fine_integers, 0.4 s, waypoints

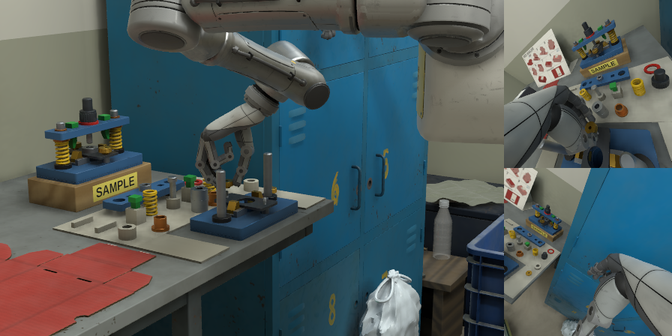R 288 -456 312, -11 12 -99, 94 -31 -14, 104, tips 9 -10 133, 25 112 135, 7 113 135, -11 113 131. L 474 -112 70, 0 0 -100, -98 -21 0, 18, tips 16 -32 134, 26 -67 136, 7 -66 135, -11 -47 61. Camera 89 1317 466, 22 -94 -25, -97 -23 -1
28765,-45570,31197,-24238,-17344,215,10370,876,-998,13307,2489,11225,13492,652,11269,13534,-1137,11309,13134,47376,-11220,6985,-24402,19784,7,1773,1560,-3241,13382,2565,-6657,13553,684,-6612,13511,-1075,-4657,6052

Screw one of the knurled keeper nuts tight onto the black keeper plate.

28781,-45572,31190,-24236,-17347,213,10370,877,-993,13308,2491,11221,13493,654,11266,13535,-1140,11305,13136,47364,-11271,5866,-24209,19627,365,301,1565,-4562,13014,2454,-6045,13377,637,-5989,13270,-1074,-4587,6088
